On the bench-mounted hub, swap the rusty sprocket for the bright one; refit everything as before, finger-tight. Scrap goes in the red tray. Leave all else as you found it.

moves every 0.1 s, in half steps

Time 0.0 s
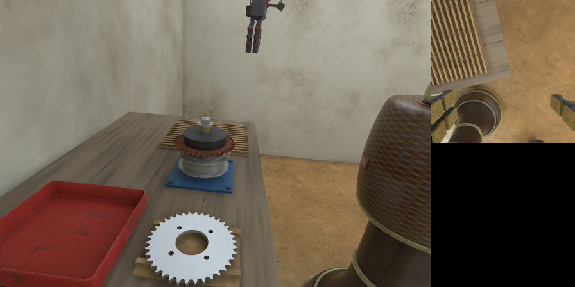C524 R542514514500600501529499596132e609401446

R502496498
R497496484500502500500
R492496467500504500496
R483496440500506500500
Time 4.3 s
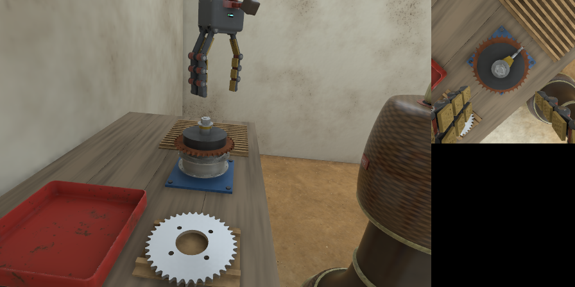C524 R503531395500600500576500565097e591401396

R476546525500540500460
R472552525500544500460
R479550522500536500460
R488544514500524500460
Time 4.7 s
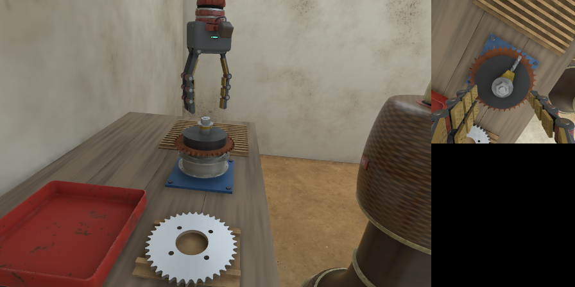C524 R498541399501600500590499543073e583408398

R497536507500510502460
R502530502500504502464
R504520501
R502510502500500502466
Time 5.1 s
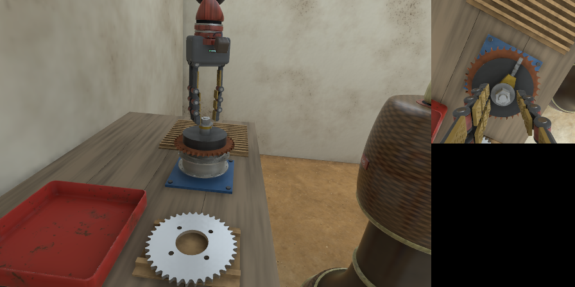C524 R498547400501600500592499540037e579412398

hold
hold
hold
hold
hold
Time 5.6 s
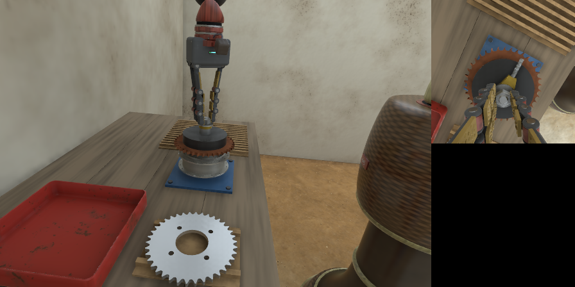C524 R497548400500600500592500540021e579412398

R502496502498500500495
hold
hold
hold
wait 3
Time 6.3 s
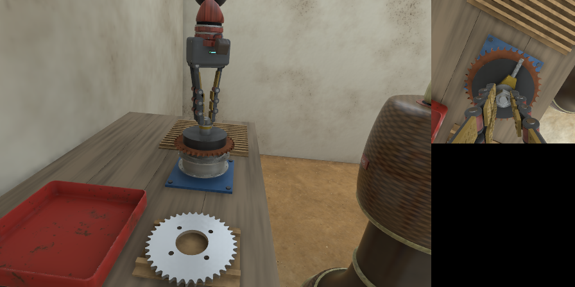C524 R497548400500600500592500540021e579412398

R502494500500454500500
R502494500500408500500
R502494502500384500500
R502494502498384502500
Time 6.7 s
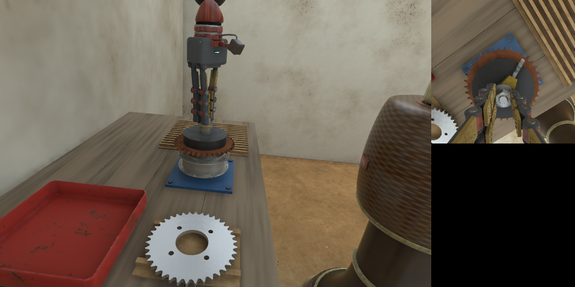C524 R497548400500600500553500585021e579412398

R502494502498384502500
R502494502498384500500
R502494502500382500500
R502494502500382500500
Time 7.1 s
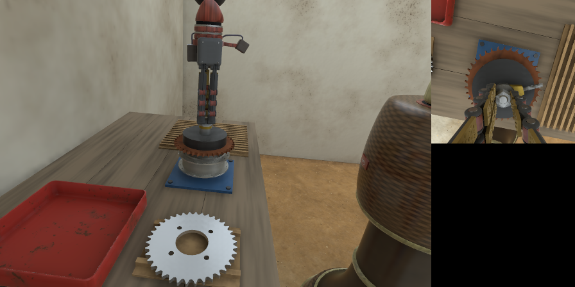C524 R497548400500600500475500597021e579412398

R502494502498384502500
R503494504498384500500
R503494504498384500500
R503494504500382500500
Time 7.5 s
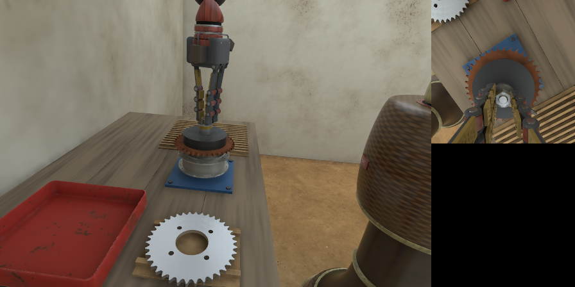C524 R497548399500600500413501549021e579412398

R503494504500382502500
R503494504498384502500
R503494504498384502500
R503494504500384502500
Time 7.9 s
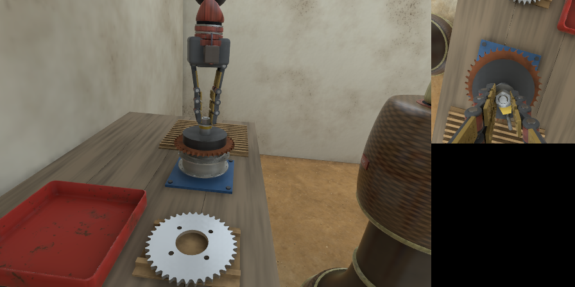C524 R498548399500600499405500470021e580412398

R501494504500382502500
R501494504500384502500
R501494504498384502500
R501494504498390502511
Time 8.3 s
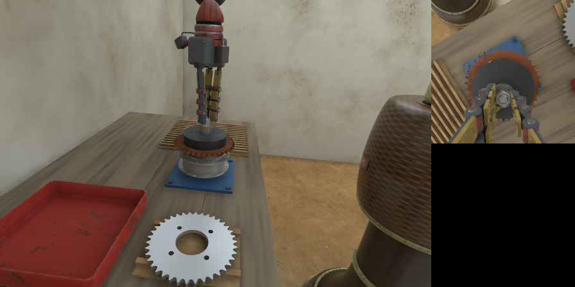C524 R498548400501600500456500410021e579413398

R500494502500428502500
R500494502500470502500
hold
hold
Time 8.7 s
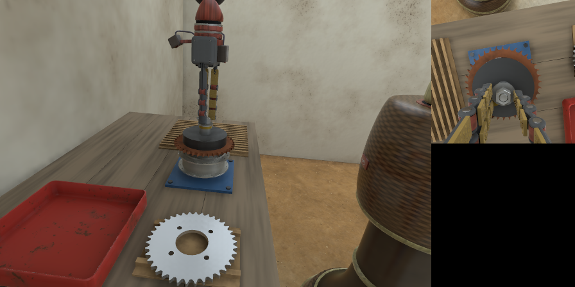C524 R497547400500600500477500403033e580412398

hold
R504496501500508500500
R504496501500548500500
R502496502500594500500
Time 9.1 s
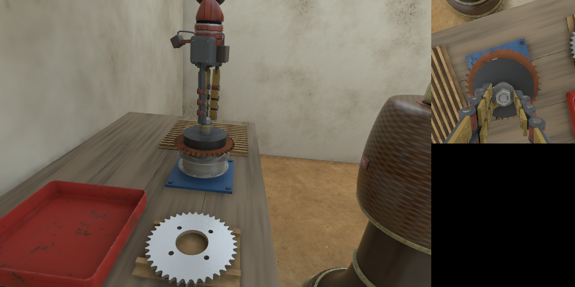C524 R497547400500600500457500410033e580412398

R502496502500620500500
R502496502502624500500
R502498502502624500500
R502498500502626500500
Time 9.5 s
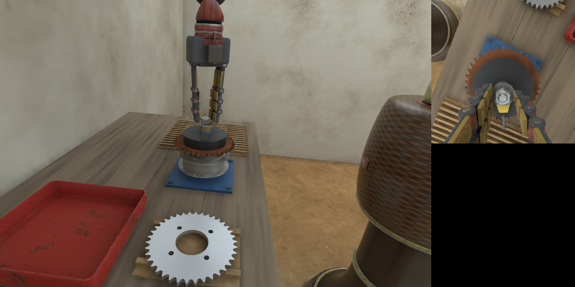C524 R497547400500600500404500474032e580412398

R502496502500626500500
R502496502500626500500
R504496501500624500500
R504496501500624500500
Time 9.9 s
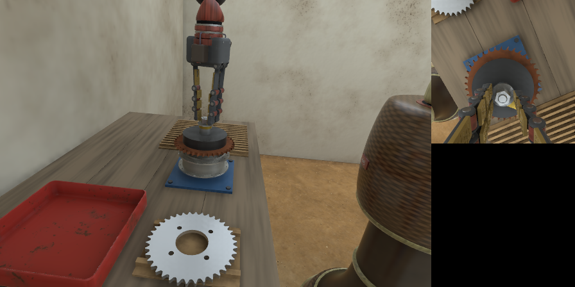C524 R497547400500600500418500557032e580412398

R502496502500626500500
R502496502502626498500
R502498502502624498500
R502496502500624500500
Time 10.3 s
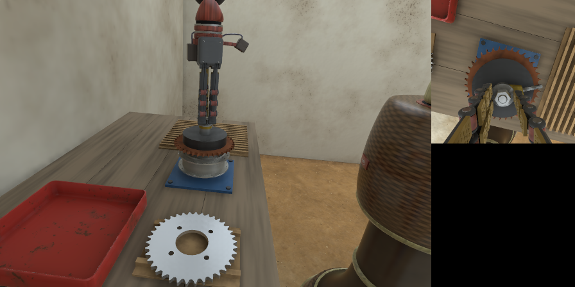C524 R497548400500600500491500600032e580413398

R502496502500626500500
R504494501500626500500
R504496501502624500500
R502496500502624500500
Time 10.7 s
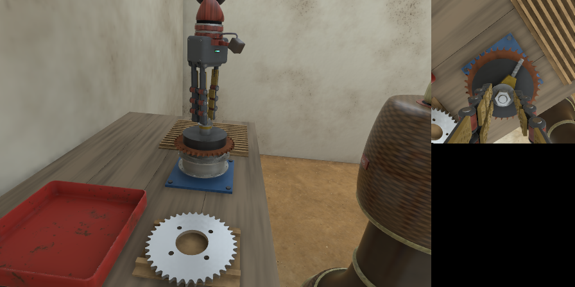C524 R497547400500600500571500571032e580412398

R502498500500626500500
R502498502500626500500
R505496503500624500500
R502494502500624500500
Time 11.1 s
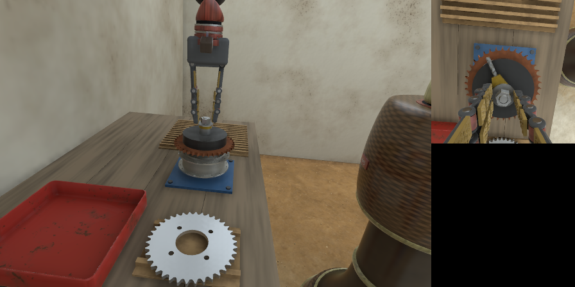C524 R497547400500600500600500492032e580413398

R502496500500626500500
R502498502502618500484
R504498501502576500500
R504496501500532500500
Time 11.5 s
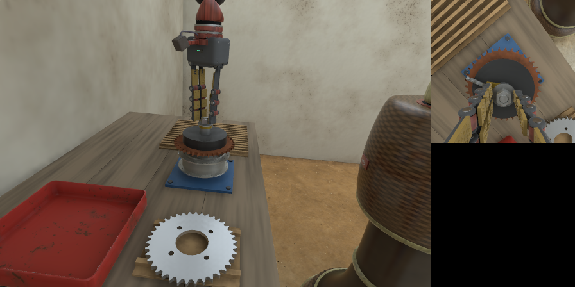C524 R497548400500600500573500432032e580413398

hold
R502496502
hold
hold
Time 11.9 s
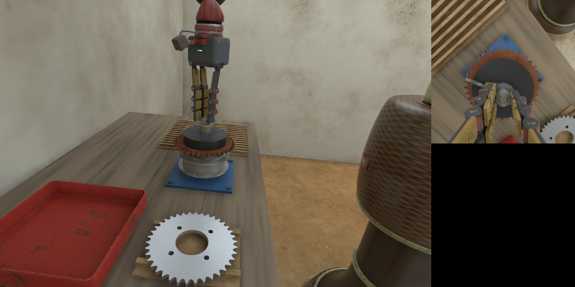C524 R498547400500600500572500431021e580413398

hold
R502496502500490500500
R502496502500450502500
R502496502498406502500
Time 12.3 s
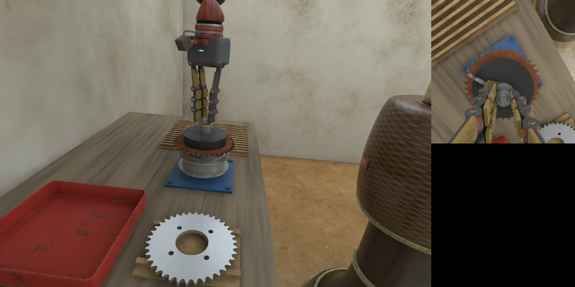C524 R498547400500600500586500448021e580412398

R502496502498382500500
R502496502498376500500
R502496502498374502500
R502496502498374500500
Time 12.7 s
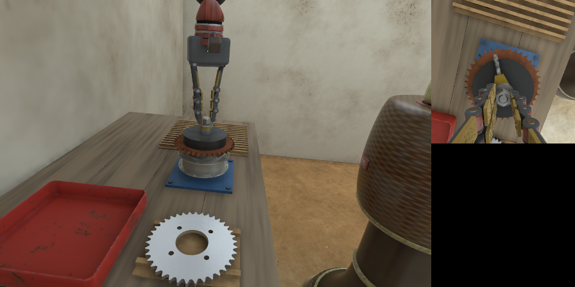C524 R497547400500600500595500532021e580413398

R502496502498376500500
R502496502498376502500
R502496502498376502500
R502496502498374500500
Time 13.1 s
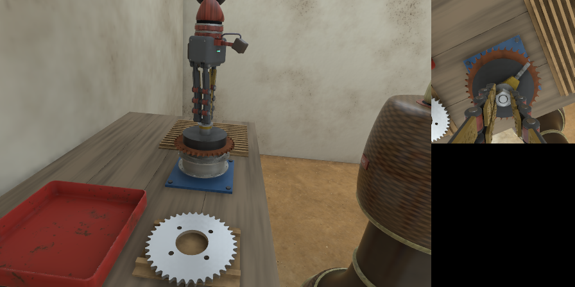C524 R497547400500600500537500593021e580413398

R502496502500374500500
R502496502498374500500
R502496502498376502500
R502496502498376502500
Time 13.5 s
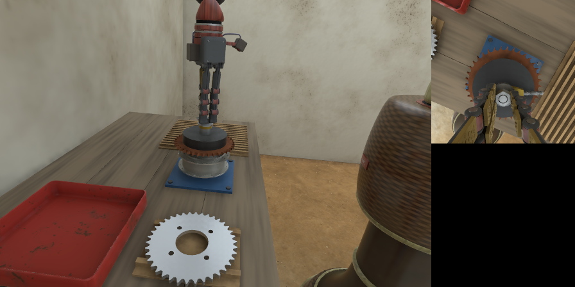C524 R497547400500600500453500588021e580413398

R502496502500374502500
R502496502500374500500
R503496504500374500500
R503496504498374502500
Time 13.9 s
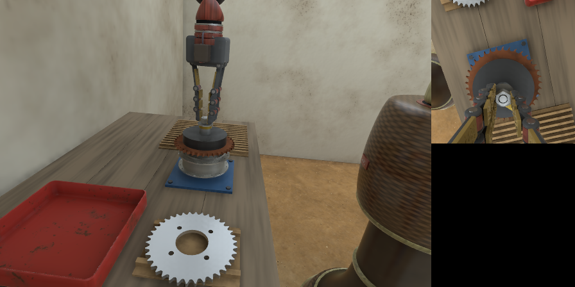C524 R497547399500600500402500520021e580413398

R503496504498374502500
R503496504498376502500
R502496502500376502500
R502496502500374502500
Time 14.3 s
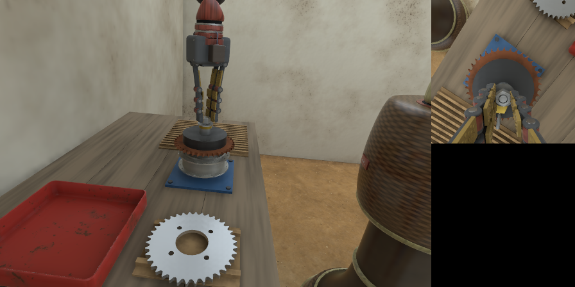C524 R498547400500600500421500438021e580413398

R502496502500374502500
R500496502498382502511
R500496502498424502500
R500496502500468502500
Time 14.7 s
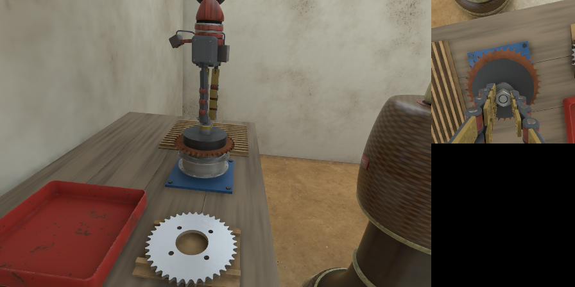C524 R498547400500600500476500403021e580413398

hold
hold
R502496502498502500500
hold
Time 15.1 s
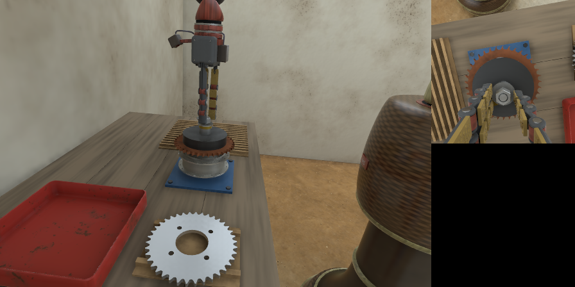C524 R497547400500600500477500403033e580413398

hold
R504496501
hold
hold
R502496502500548500500
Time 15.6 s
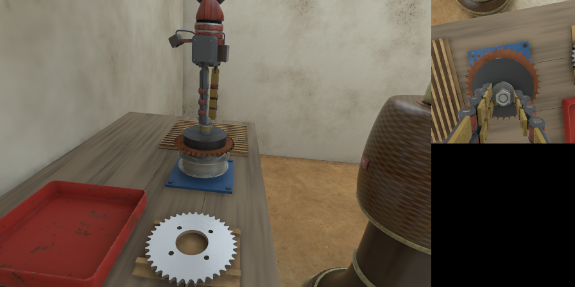C524 R497547400500600500477500403033e580413398

R502496502502596500500
R504496501502624500500
R504498501502626500500
R504498501500626500500
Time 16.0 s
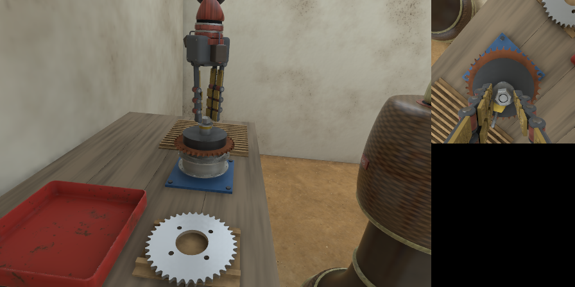C524 R498547400500600500417500445033e580413398

R502496502500624500500
R502496502500624500500
R502496502502624500500
R502496502502626500500
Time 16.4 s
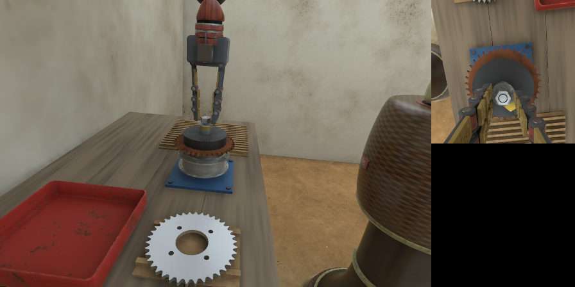C524 R498547400500600500404500528033e580413398

R502496500500626500500
R502496500500626500500
R502496502500624500500
R502496502500624500500
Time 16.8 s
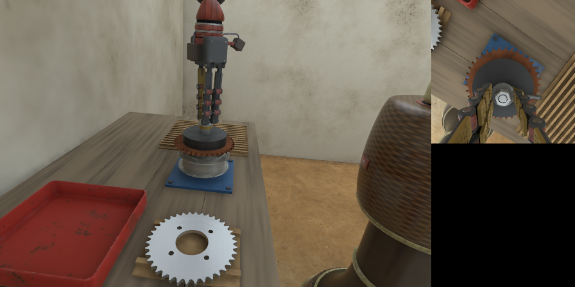C524 R497547400500600500460500592033e580413398

R504496501500626500500
R504496501500626498500
R502496502500624498500
R502498502500624500500
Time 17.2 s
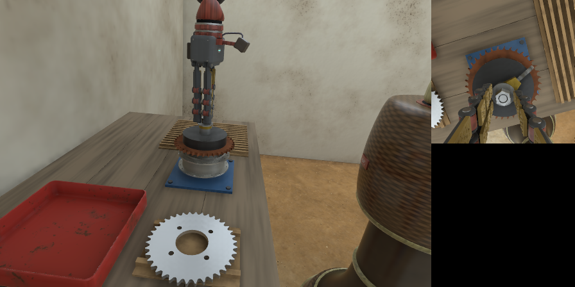C524 R497547400500600500544500590033e580413398

R502498502502626500500
R504496501502626500500
R502494502500624500500
R504496501500624500500
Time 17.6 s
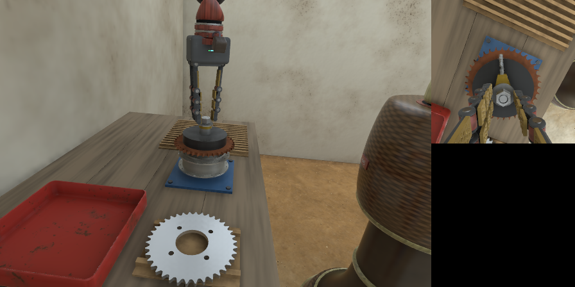C524 R497547400500600500597500524033e580413398

R502496502500624500500
R502498502500626500500
R502496500500618500484
R504496501500576500500
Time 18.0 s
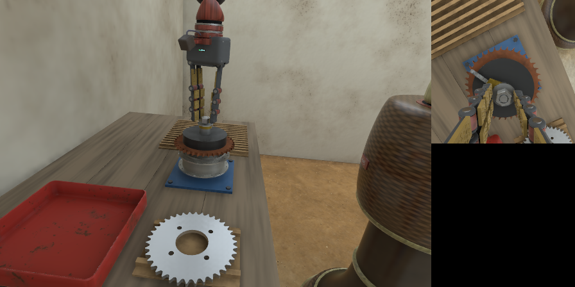C524 R497547400500600500581500442033e580413398

R502496502500532500500
hold
hold
hold
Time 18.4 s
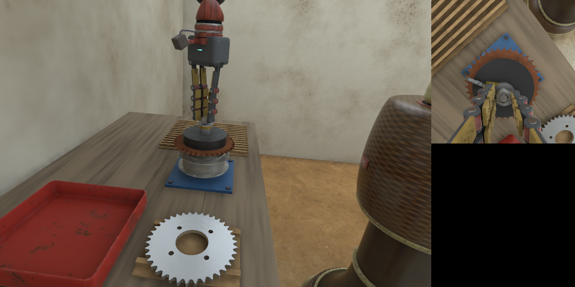C524 R498547400500600500572500431022e580413398

R502496502
hold
R502496502500492500500
R502496502500450500500
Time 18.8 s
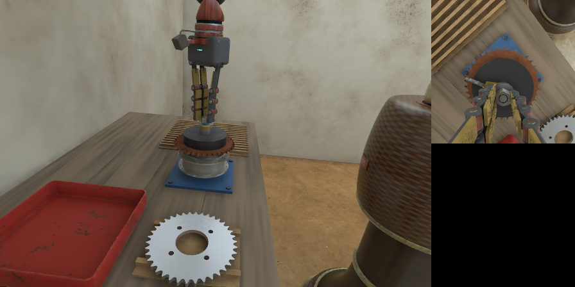C524 R498547400500600499574499432021e580413398

R502496502500406502500
R502496502500380502500
R502496502500376500500
R502496502498376500500
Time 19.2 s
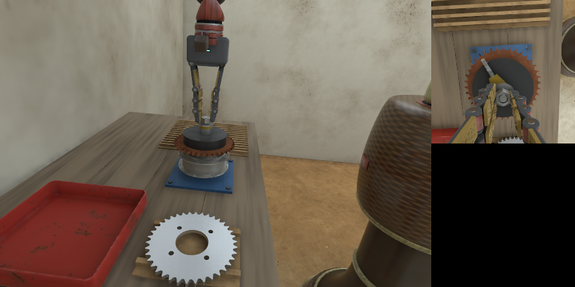C524 R497547400500600500600500499021e580413398

R502496502498376500500
R502496502498374500500
R502496502498374502500
R502496502498374502500
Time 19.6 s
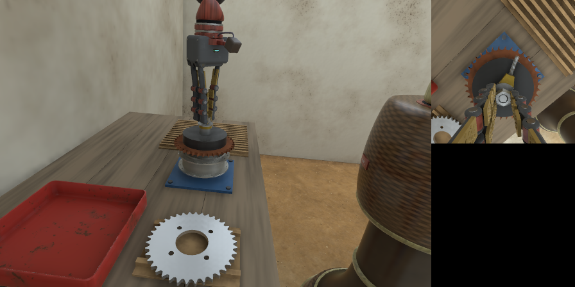C524 R498547400500600500565500576021e580413398

R502496502498376500500
R502496502500374500500
R502496502498374502500
R502496502498374502500
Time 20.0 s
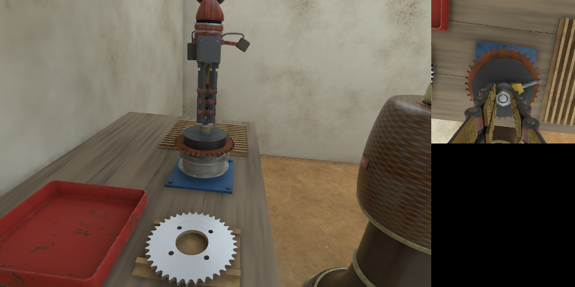C524 R498547400500600500483500599021e580413398

R502496502498376500500
R502496502500376500500
R502496502498376500500
R502496502498374500500
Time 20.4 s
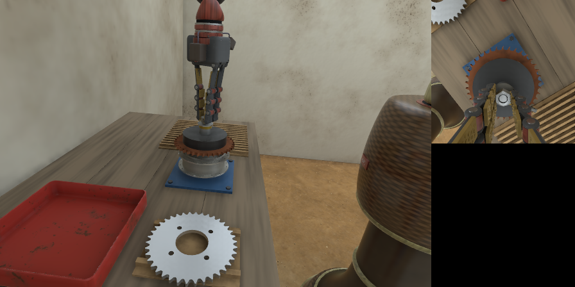C524 R498547400500600500414500551021e580413398

R502496502498374502500
R502496502498374502500
R502496502498376502500
R502496502500376502500
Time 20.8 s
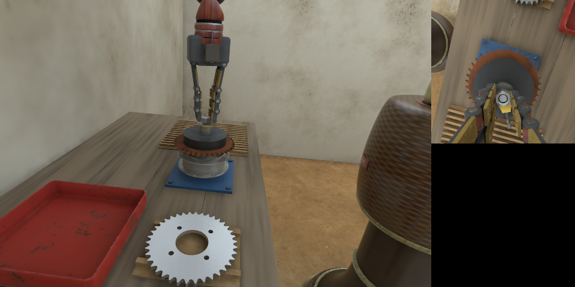C524 R498547400500600500406500467021e581413398

R502496502500374502500
R502496502498374502500
R502496502498382500511
R502496502498424500500
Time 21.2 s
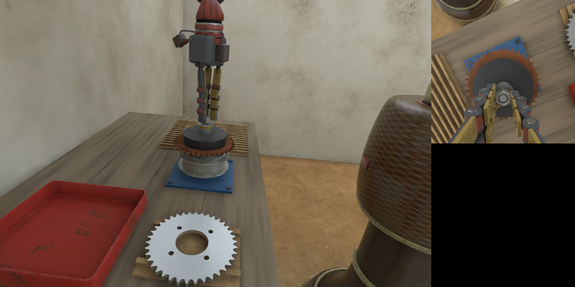C524 R497547400501600500464500407021e580413398

R502496502498468502500
hold
hold
hold
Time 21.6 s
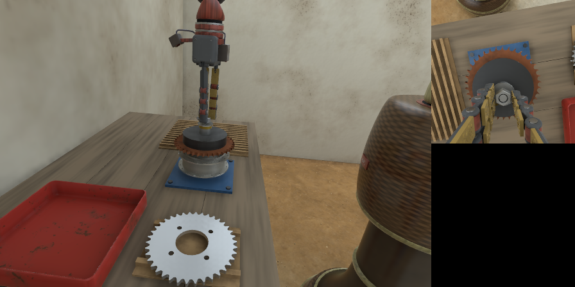C524 R497547400500600500477500403029e581413398

hold
hold
R502496502500508500500
R502496502500548500500
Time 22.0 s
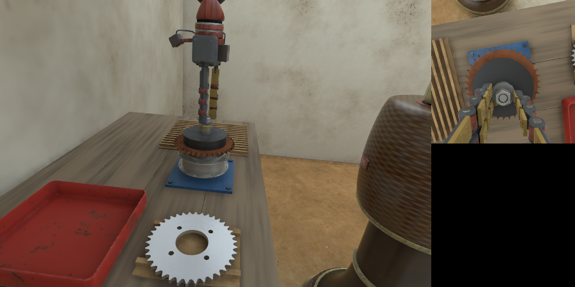C524 R497547400500600500475500403032e581413398

R502496502502594500500
R504496501502620500500
R504496501500624500500
R502496502500624500500
